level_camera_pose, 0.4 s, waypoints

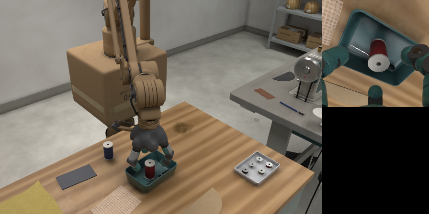R -24 622 713, 0 100 0, 69 0 72, 72, tips 0 -47 120, 40 23 120, -40 23 120. Camera 706, 1 53 85, 100 -2 0
R494655428500600500569500572072t500500500i500500500m500500500

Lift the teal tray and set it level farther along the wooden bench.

R493654428500600500570500572108t500481500i517510500m482510500
